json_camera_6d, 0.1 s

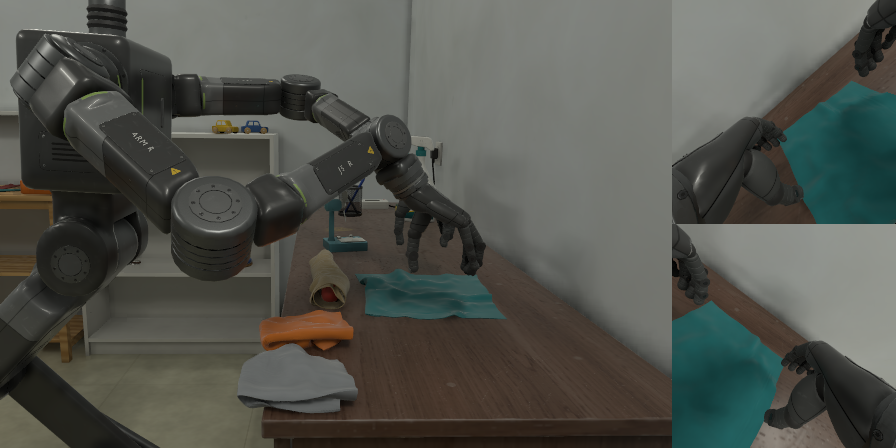R 169 65 878, -1 97 23, 100 0 4, 70, tips 15 4 125, 21 89 126, 4 89 126, -12 90 122, -28 90 109. L 171 31 1077, -1 99 13, -99 -3 12, 70, tips 15 -4 124, 21 -89 125, 4 -89 125, -13 -90 122, -28 -91 109. Base. Camera 1108, 1 -98 -18
{"right": {"position": [0.169, 0.065, 0.878], "rotation": [-0.044, -0.235, 0.971, 0.999, -0.003, 0.045], "gripper": 0.070, "thumb": [0.015, 0.004, 0.125], "index": [0.021, 0.089, 0.126], "middle": [0.004, 0.089, 0.126], "ring": [-0.012, 0.090, 0.122], "little": [-0.028, 0.090, 0.109]}, "left": {"position": [0.171, 0.031, 1.077], "rotation": [-0.120, 0.127, -0.985, -0.993, -0.027, 0.118], "gripper": 0.070, "thumb": [0.015, -0.004, 0.124], "index": [0.021, -0.089, 0.125], "middle": [0.004, -0.089, 0.125], "ring": [-0.013, -0.090, 0.122], "little": [-0.028, -0.091, 0.109]}, "base": [0.000, 0.000, 0.000]}

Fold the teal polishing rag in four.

{"right": {"position": [0.164, 0.076, 0.882], "rotation": [-0.035, -0.235, 0.971, 0.999, -0.001, 0.036], "gripper": 0.070, "thumb": [0.015, 0.004, 0.125], "index": [0.021, 0.089, 0.126], "middle": [0.004, 0.089, 0.126], "ring": [-0.012, 0.090, 0.122], "little": [-0.028, 0.092, 0.109]}, "left": {"position": [0.169, 0.041, 1.077], "rotation": [-0.129, 0.127, -0.984, -0.992, -0.029, 0.126], "gripper": 0.070, "thumb": [0.015, -0.004, 0.124], "index": [0.021, -0.089, 0.125], "middle": [0.004, -0.089, 0.125], "ring": [-0.013, -0.090, 0.122], "little": [-0.027, -0.091, 0.109]}, "base": [0.000, 0.000, 0.000]}
